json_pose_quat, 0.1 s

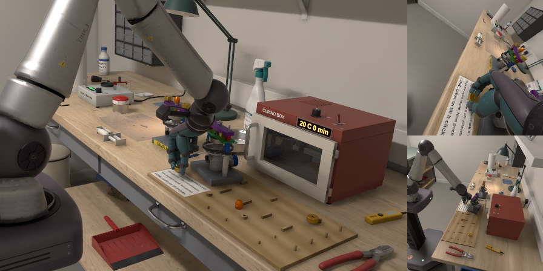R 480 134 41, 0 0 -100, 17 99 0, 18, tips 15 28 124, 24 60 125, 6 62 125, -10 40 62, -21 39 56. Base. Camera -97 -702 456, 58 75 -31, 80 -59 7
{"arm": {"position": [0.480, 0.134, 0.041], "rotation": [0.002, -0.087, -0.996, -0.001], "gripper": 0.018, "thumb": [0.015, 0.028, 0.124], "index": [0.024, 0.060, 0.125], "middle": [0.006, 0.062, 0.125], "ring": [-0.010, 0.040, 0.062], "little": [-0.021, 0.039, 0.056]}, "base": [0.000, 0.000, 0.000]}

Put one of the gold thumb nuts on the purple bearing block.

{"arm": {"position": [0.486, 0.134, 0.092], "rotation": [0.002, -0.086, -0.996, -0.001], "gripper": 0.003, "thumb": [0.016, 0.036, 0.122], "index": [0.023, 0.055, 0.124], "middle": [0.006, 0.057, 0.123], "ring": [-0.010, 0.040, 0.059], "little": [-0.020, 0.040, 0.054]}}
